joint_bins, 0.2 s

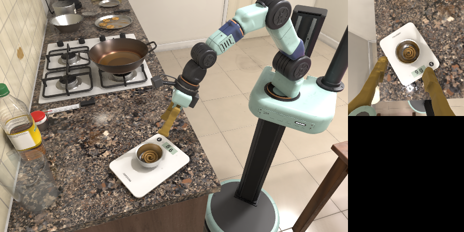R joints 39 28 94 0 29 28, 389 -266 1081, 37 -30 -88, -88 -43 -22, 71. Torso joints 823. Camera 858 18 1593, -66 -36 -66, -48 88 0

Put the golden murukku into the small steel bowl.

127 113 139 125 133 130 252 128
